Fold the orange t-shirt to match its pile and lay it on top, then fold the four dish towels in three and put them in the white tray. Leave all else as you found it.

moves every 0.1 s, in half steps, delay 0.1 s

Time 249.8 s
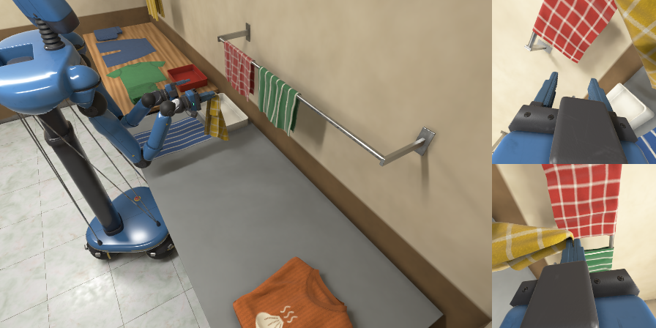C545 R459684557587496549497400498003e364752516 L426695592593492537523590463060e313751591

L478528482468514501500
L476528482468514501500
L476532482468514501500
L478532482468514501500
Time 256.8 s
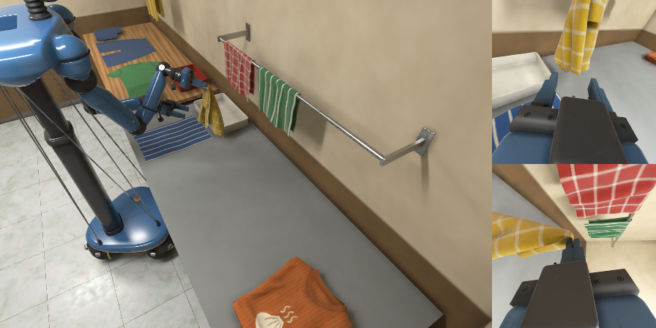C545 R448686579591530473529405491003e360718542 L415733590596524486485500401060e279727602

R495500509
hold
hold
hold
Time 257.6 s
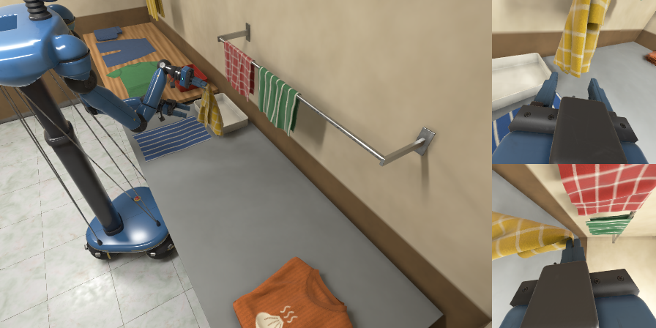C545 R448686580590531470529405490003e360717544 L416733591596524486485500401060e280728602

R500498500
L500498500
hold
hold
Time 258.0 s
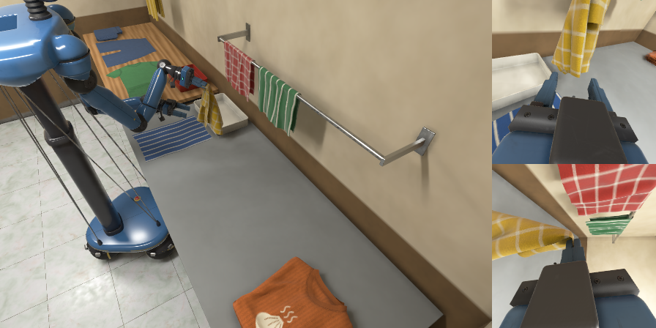C545 R448686580590531470529405490003e360717544 L416733591596524486485500401060e280728602

L500500500
hold
hold
hold
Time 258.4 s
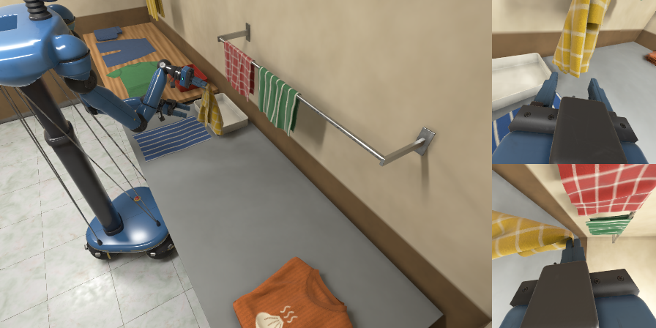C545 R448686580590531470529405490003e360717544 L416733591596524486485500401060e280728602

hold
hold
hold
hold
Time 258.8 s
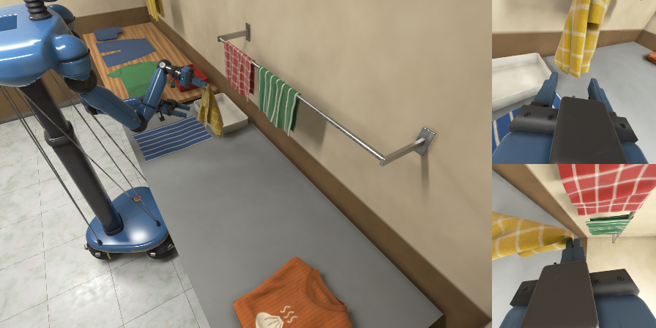C545 R448686580590531470529405490003e360717544 L416733591596524486485500401060e280728602

hold
hold
hold
hold
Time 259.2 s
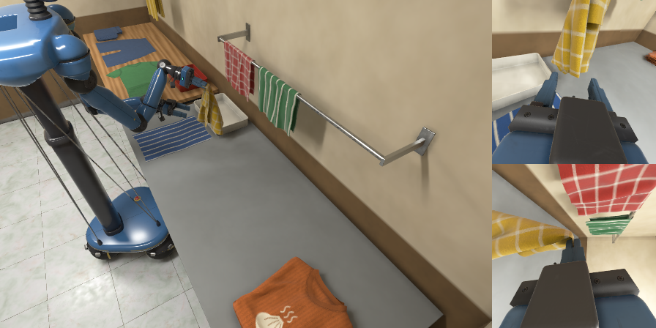C545 R448686580590531470529405490003e360717544 L416733591596524486485500401060e280728602

hold
hold
hold
hold
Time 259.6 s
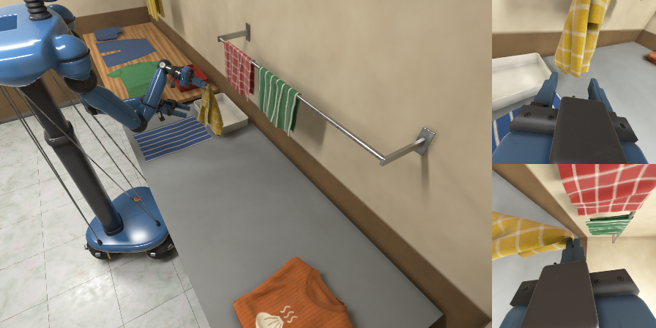C545 R448686580590531470529405490003e360717544 L416733591596524486485500401060e280728602

hold
hold
hold
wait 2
L508502499502498500490
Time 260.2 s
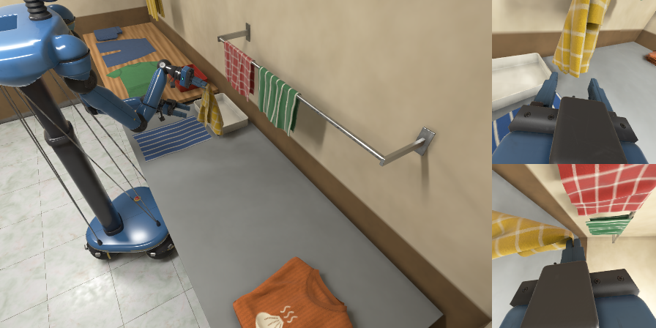C545 R448686580590531470529405490003e360717544 L416733591596524486485500401060e280728602

L518504496
L524506494504496500500
L526508496506496501500
L528508495506496501500
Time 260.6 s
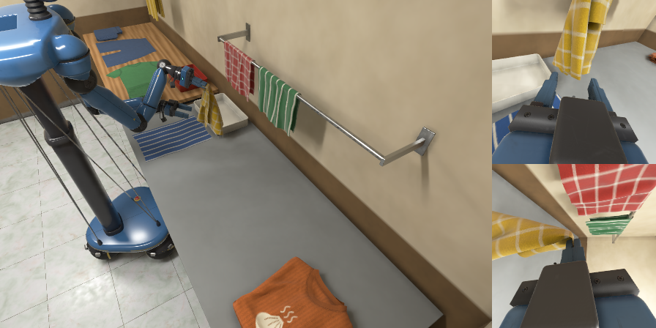C545 R448686580590531470529405490003e360717544 L420734590596524489488502401054e285728601

L530508495506494501500
L531510493506494501500
L531510493506494501500
L530508495506494499500
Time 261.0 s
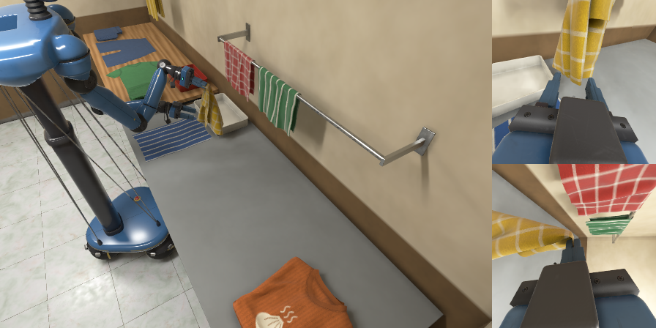C545 R448686580590531470529405490003e360717544 L427736589596526494492507401050e292727601

L526508496506496499500
L522506496504496502500
L518504496504496502500
L510502497
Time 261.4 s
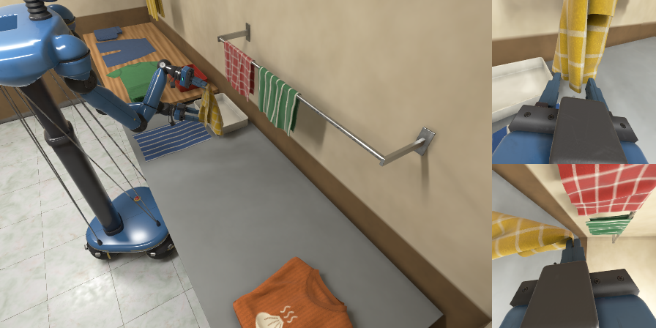C545 R448686580590531470529405490003e360717544 L433738588597526498495511401050e297727600

hold
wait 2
L500500500500500500460
L500500500500500500460
L502500500500500500460
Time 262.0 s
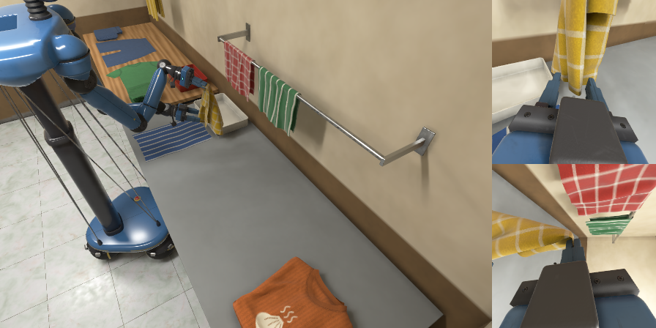C545 R448686580590531470529405490003e360717544 L434738588596526499496512401049e298727600

L502500500500500500460
L500498500500500500472
hold
hold
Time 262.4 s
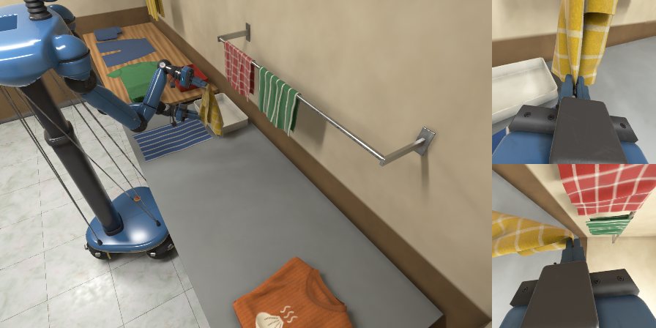C545 R448686580590531470529405490003e360717544 L434738588596526499496512401003e298727600

hold
hold
L500500500
L502500500
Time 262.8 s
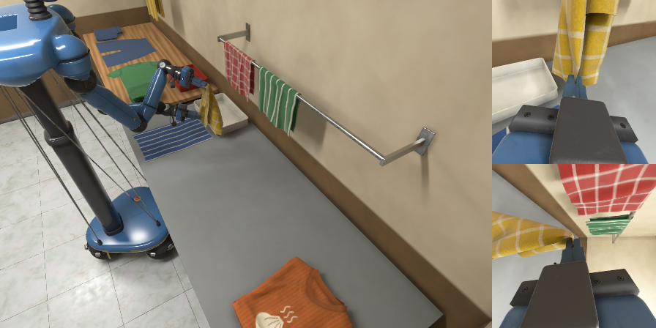C545 R448686580590531470529405490003e360717544 L434738588596526499496512401002e298727600

hold
L500500500
hold
hold
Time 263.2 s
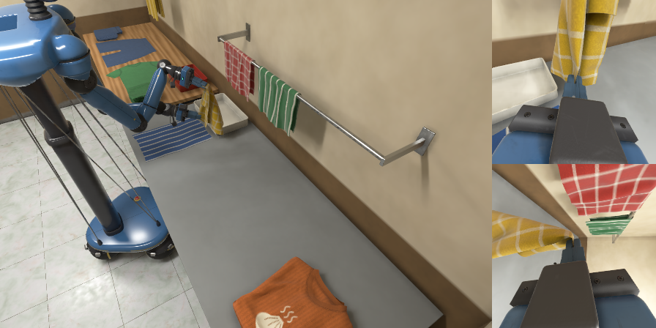C545 R448686580590531470529405490003e360717544 L434739588596526499496512401002e298727600

hold
hold
hold
hold
hold
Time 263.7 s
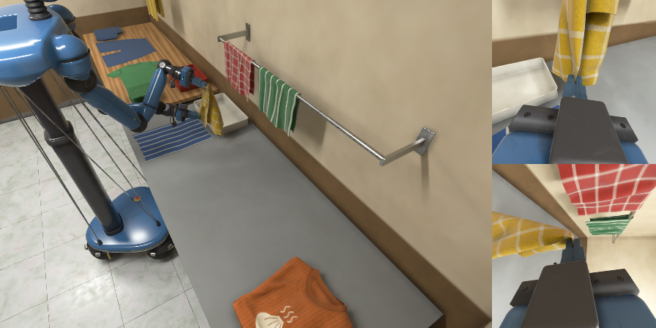C545 R448686580590531470529405490003e360717544 L434739588596526499496512401002e298727600

hold
hold
hold
hold
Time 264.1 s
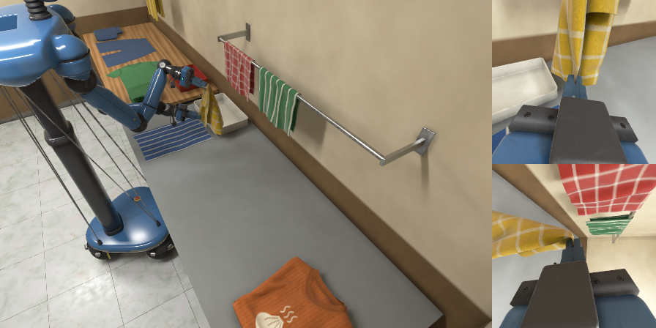C545 R448686580590531470529405490003e360717544 L434739588596526499496512401002e298727600

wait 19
R496496500500496502500 L493492509504500502500
R494492501500494502500 L484486520510500503500
R492488503500492502500 L478482526514502505500
R490488503500490502500 L479480528515502507500
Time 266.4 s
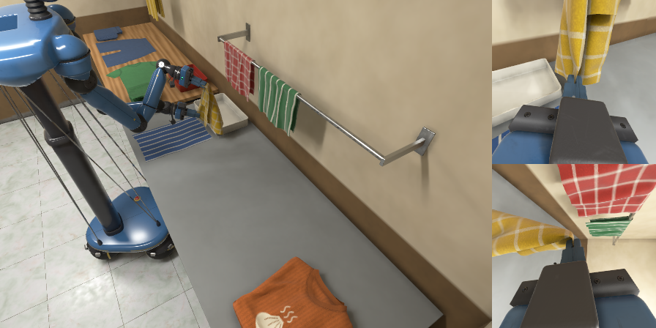C545 R447685581591532474531405491003e360717544 L431736592596528500495518402002e296727600

R488488503500488502500 L477478530517500506500
R488490503500488502500 L475476532519500506500
R488490503498488502500 L473474537519502508500
R486490505498486502500 L473472537519502508500
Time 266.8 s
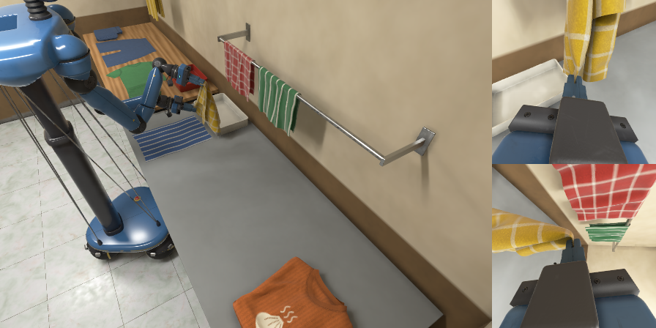C545 R444683581593533482533406495003e359718542 L426731599594534503492531405002e292727601

R486490505500486504500 L471470539521500508500
R486492505500486504500 L470470541523500510500
R484494505500486504500 L470470543523502510500
R482496506500484502500 L470470543523502510500
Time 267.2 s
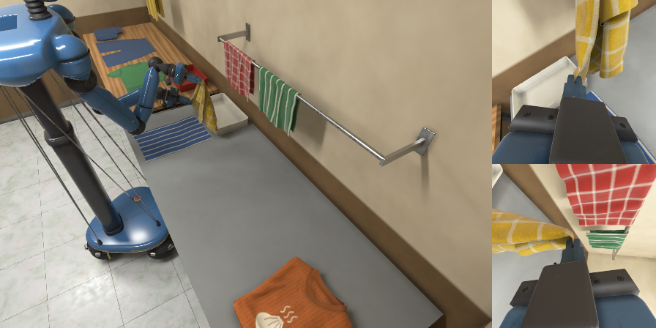C545 R441681583593536493536407498003e358719541 L419724608592539508488546412002e290727602

R482498506498484502500 L468470541525500510500
R483502508498484504500 L468470543525500510500
R483506510500484504500 L470472543525502510500
R483508508500484504500 L470472543525502510500
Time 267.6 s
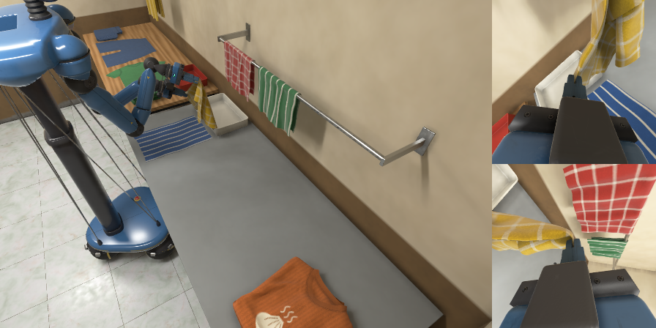C545 R437681584592538504538408504003e356720538 L412718618589544515483560422002e289728602

R481512510500484504500 L470474543525502510500
R479514510500484504500 L470476541525502510500
R479518510498484504500 L470478539525500510500
R479520512498484504500 L471478539525500510500
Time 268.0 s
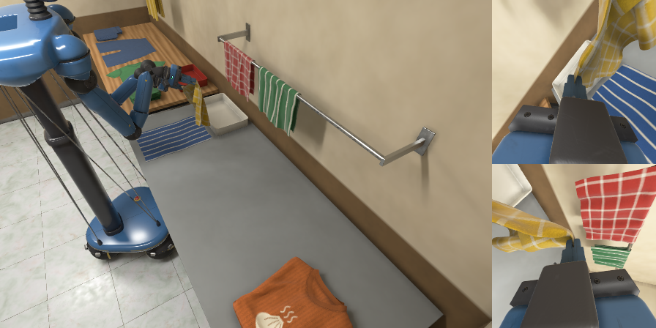C545 R432685587590541516540409509003e353722534 L405712627585547523477573435002e288728602

R479522512500484504500 L473480539523502510500
R479522512500484504500 L473480537523502510500
R479526512500484504500 L475482534523502510500
R479528514500484502500 L477484532523500508500
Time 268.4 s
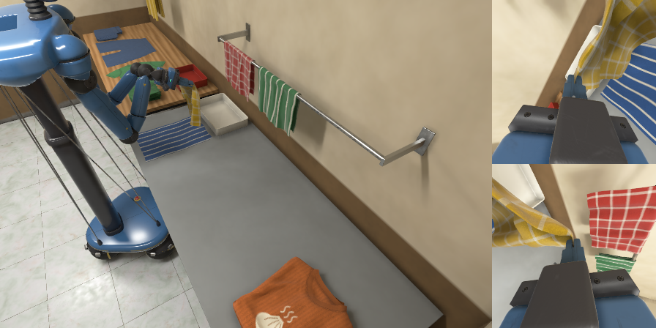C545 R428690590586544527541410514003e350724529 L399708635582548530470581450002e289728603

R479528514500486502500 L479486530521500508500
R479526512498486504500 L479488528521502508500
R481526514498486504500 L480488526519502508500
R481526514500488502500 L480490524519500508500
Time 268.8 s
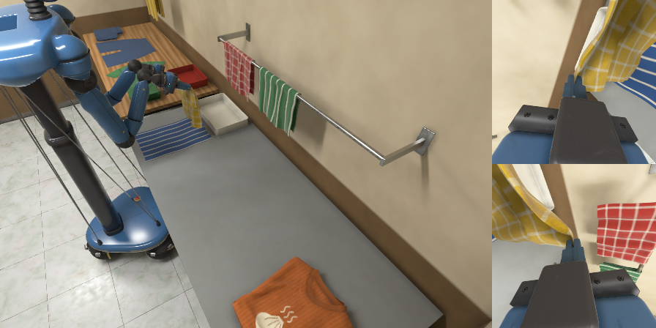C545 R423696593582546535542411519003e346726523 L394705642580548536465586463002e288728603

R483524512500490502500 L484490522517500506500
R483524512500490502500 L486490519515500507500
R485520511500490502500 L488490517515502507500
R487518509500492502500 L489492515513502505500
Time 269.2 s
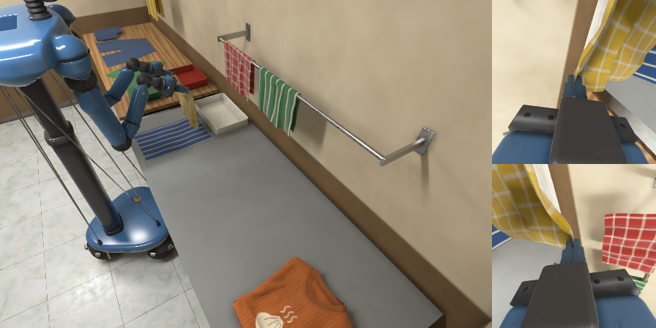C545 R420702596578547542541412522003e344727519 L391703646577548542460588474002e288728603

R492510505500496502500 L493496509
L496500502502500500500
L500500500
hold
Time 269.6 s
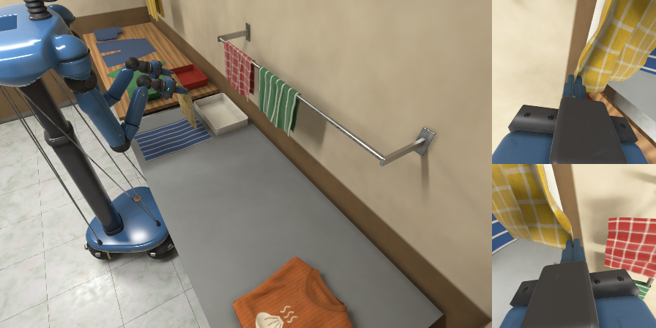C545 R419703596577547543541412523003e343727518 L390703647577547543459588477002e288728603

hold
hold
hold
hold
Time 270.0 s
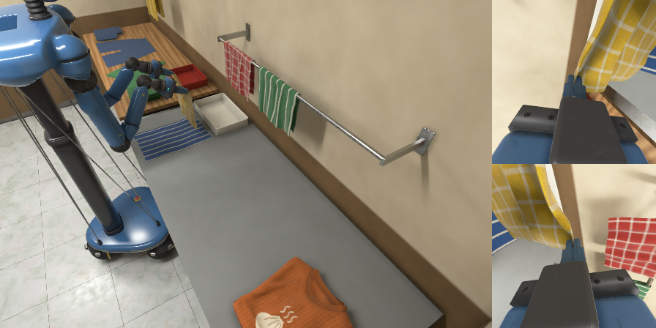C545 R419703596577547543541412523003e343727518 L390703647577547543459588477002e288728603

hold
hold
hold
hold
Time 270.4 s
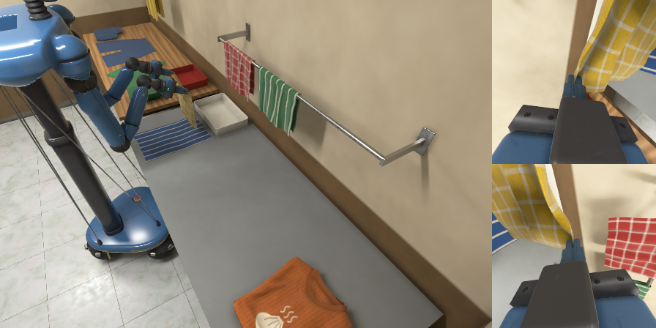C545 R419703596577547543541412523003e343727518 L390703647577547543459588477002e288728603

hold
hold
hold
hold
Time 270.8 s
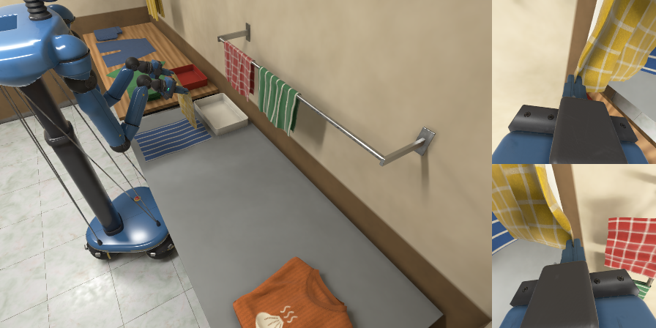C545 R419703596577547543541412523003e343727518 L390703647577547543459588477002e288728603

hold
hold
hold
hold
R500502500 L500502500
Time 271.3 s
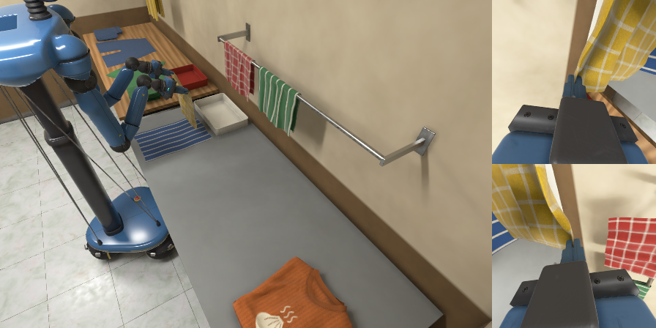C545 R419703596577547543541412523003e343727518 L390703647577547543459588477002e288728603

R500514500e500514500 L500514500e498514500
R500530500e500532500 L500530498e500532500
R500542500e500542498 L500542500e498542498
R500548500e498542496 L500548500e494542499
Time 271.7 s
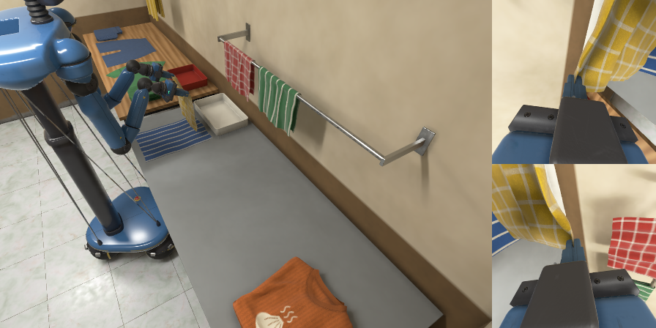C545 R419709596577547543541412523003e343733518 L390709647577547543459588477002e287733603

R500548500e498542496 L500546500e494540499
R500538500e500540500 L500538500e502540500
R500522500e505536508 L498524500e510536503
R500506500
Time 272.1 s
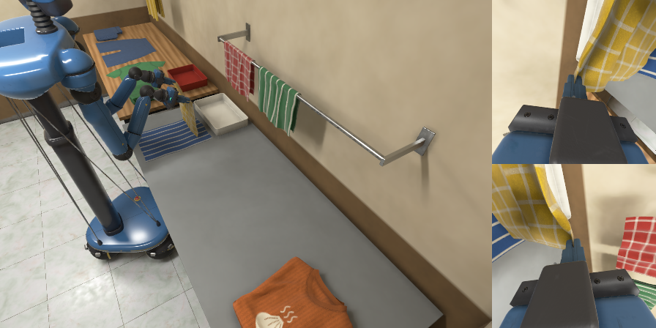C545 R419718596577547543541412523003e343741518 L390718647577547543459588477002e287742603

hold
hold
hold
hold
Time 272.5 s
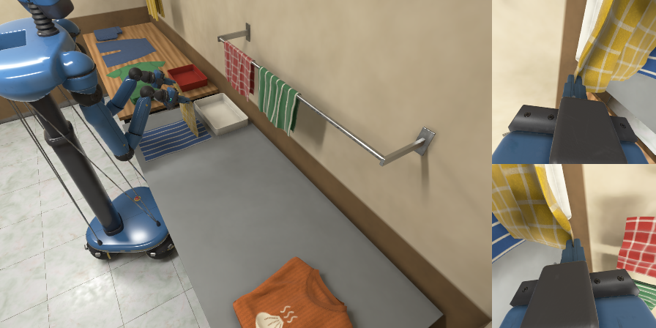C545 R419718596577547543541412523003e343742518 L390718647577547543459588477002e288742603

hold
hold
hold
hold
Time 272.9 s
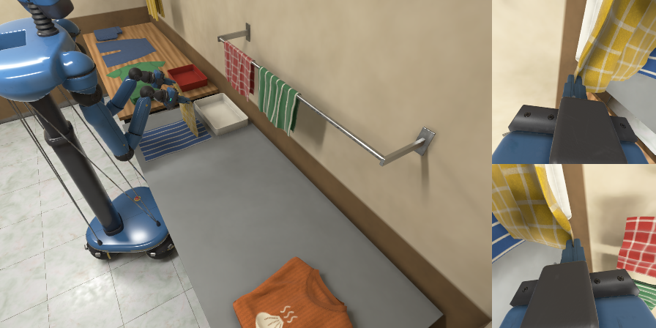C545 R419718596577547543541412523003e343742518 L390718647577547543459588477002e288742603

R515500509 L515500509
R530500517498500500500 L530500519500500502500
R540500522498500502500 L539500527
R544502524 L541502528498500502500
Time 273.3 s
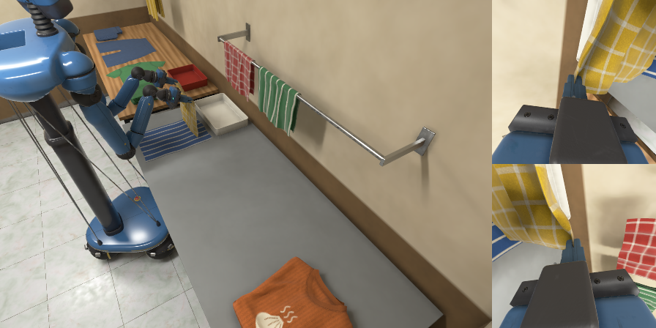C545 R424718599577548543542412524003e347741523 L396718651577548543458588477002e294742605

R545502526498500502500 L543502528498500502500
R547502526498500502500 L545502528500500504500
R547502528498500502500 L545502530500500504500
R549502530498500502500 L547504532498500502500
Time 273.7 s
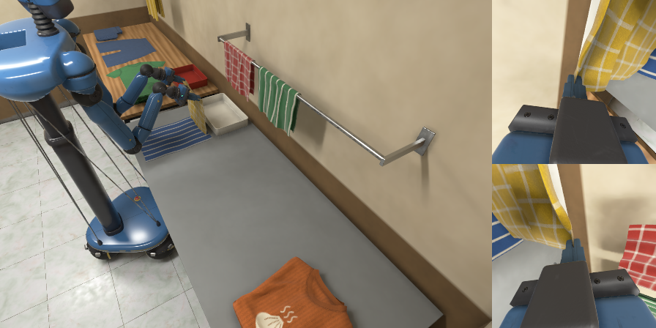C545 R435719605576550542544413525003e353738530 L406718657575550542456587476002e304740610

R549504532498498504500 L549506532498500502500
R551508531 L549506532498500504500
R549512530498500502500 L549510532498500504500
R547514528498500504500 L547514530498500502500
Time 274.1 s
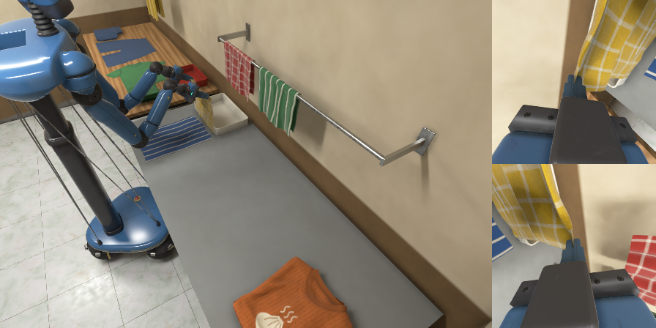C545 R447721612574552542546415526003e361734537 L417720665574553542454585474002e314736615

R545516528498500504500 L545518528498500502500
R543518528498500502500 L543518526498500502500
R541520526 L540518524500500502500
R538520523 L538518525500500502500
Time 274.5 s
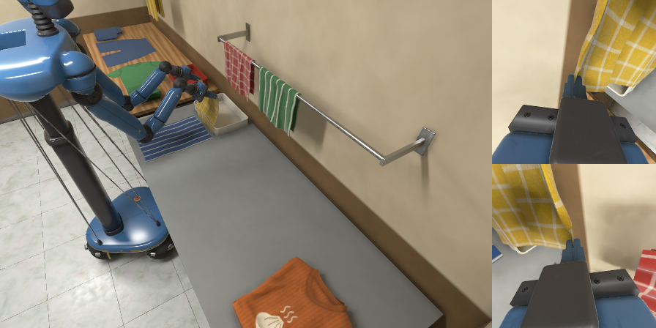C545 R457725619573555541547416527003e367730542 L427725671573554541452584473002e321733618

R536520521498500502500 L536520523
R532518521 L534518519500500502500
R528516517 L530518517
R523514514 L524516516
